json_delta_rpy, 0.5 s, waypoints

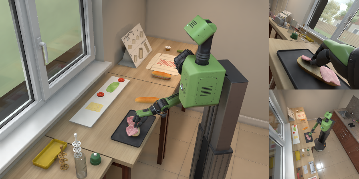R 328 -217 55, 47 14 -87, 88 0 47, 0, tips 15 37 126, 16 52 126, 6 44 68, -10 41 61. Base. Camera 606 1194 1281, -15 -82 -55, -99 17 2

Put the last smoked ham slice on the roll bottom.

{"arm": {"position": {"x": -16.8, "y": 1.2, "z": -10.8}, "rotation": {"roll": 1.6, "pitch": -1.9, "yaw": 0.7}, "thumb": {"thumb_x": 0.6, "thumb_y": 7.8, "thumb_z": -1.9}, "index": {"index_x": 0.9, "index_y": -6.7, "index_z": -1.9}, "middle": {"middle_x": 0.0, "middle_y": 0.0, "middle_z": 0.2}, "ring": {"ring_x": 0.0, "ring_y": 0.0, "ring_z": 0.3}}}
